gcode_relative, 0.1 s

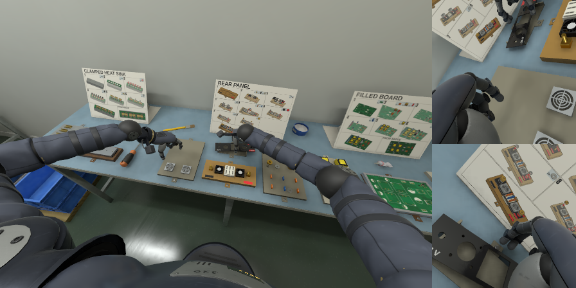R 647 12 834, 1 0 -100, 98 18 1, 68, tips 15 6 125, 23 88 126, 6 88 125, -10 40 66, -22 39 60. L 494 298 890, 0 -1 -100, -79 62 0, 52, tips 15 0 125, 15 -90 124, 6 -44 75, -10 -40 66, -22 -39 60. Base. Camera 127 15 1427, 64 13 -76, 19 -98 0

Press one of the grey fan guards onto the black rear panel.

T1 G91 G1 X-0.4 Y0.2 Z-3.1
T2 G91 G1 X-2.8 Y1.3 Z-2.9 A0.2 B0.1 C3.0 S39.2
T2 M100 (thumb) 0.0 -3.8 -5.7
T2 M100 (index) 0.5 4.4 -7.1
